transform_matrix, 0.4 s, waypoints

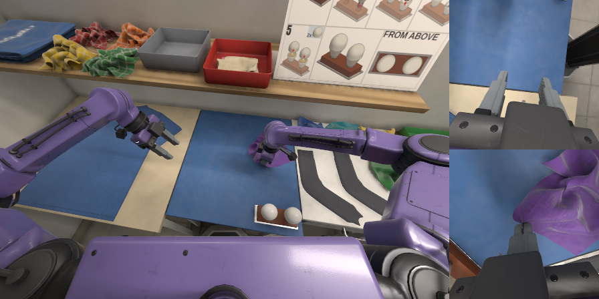R 449 -184 79, 0 -1 -100, 92 -40 1, 2. L 405 187 254, -10 -49 -87, -98 20 1, 50. Base. Head 0 57. Camera 120 0 697, 54 0 -84, 0 -100 0
right matrix: 0.400 0.916 0.003 0.449 0.916 -0.400 -0.010 -0.184 -0.008 0.007 -1.000 0.079; gripper: 0.002
left matrix: -0.167 -0.981 -0.102 0.405 -0.851 0.195 -0.488 0.187 0.499 0.005 -0.867 0.254; gripper: 0.050
base: 0.000 0.000 0.000
head: 0.000 1.001

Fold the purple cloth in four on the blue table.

right matrix: 0.332 0.943 0.001 0.410 0.943 -0.332 -0.008 -0.126 -0.008 0.004 -1.000 0.101; gripper: 0.004
left matrix: -0.167 -0.981 -0.101 0.405 -0.850 0.195 -0.489 0.188 0.499 0.004 -0.867 0.254
head: 0.002 1.002
